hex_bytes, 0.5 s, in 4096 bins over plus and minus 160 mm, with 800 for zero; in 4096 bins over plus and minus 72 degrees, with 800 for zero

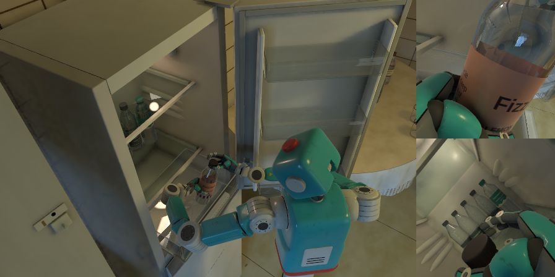R -45 876 799, -89 -28 -36, -36 -3 93, 45, tips 9 4 82, 16 58 82, 4 58 82, -7 27 43, -14 25 39. L -68 1008 788, 87 50 -4, -3 -4 -100, 46, tips 8 -3 82, 13 -61 84, 2 -57 84, -8 -60 81, -19 -61 72. Camera 2143, -5 69 72, 100 7 0

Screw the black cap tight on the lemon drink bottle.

8047F68008008008004A880080080080080080080080080080080080080080080080680A80380080080082180C7FC8048008008008008008008008008007F07FD7FF
